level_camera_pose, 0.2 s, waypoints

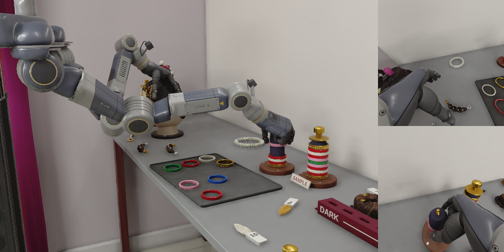R 280 348 1272, 13 83 54, 97 0 -25, 37, tips 16 9 125, 15 79 125, 6 43 68, -10 41 61, -21 40 55. L -93 228 1547, 22 94 -26, -75 0 -66, 96, tips 15 12 123, 21 -106 124, 4 -106 125, -13 -107 122, -28 -104 102. Base. Camera 1209, -1 22 97, 100 3 0
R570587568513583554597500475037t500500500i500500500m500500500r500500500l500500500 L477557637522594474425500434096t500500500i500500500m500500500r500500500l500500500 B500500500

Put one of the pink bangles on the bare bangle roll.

R570593568514583554597500475022t500505500i500496500
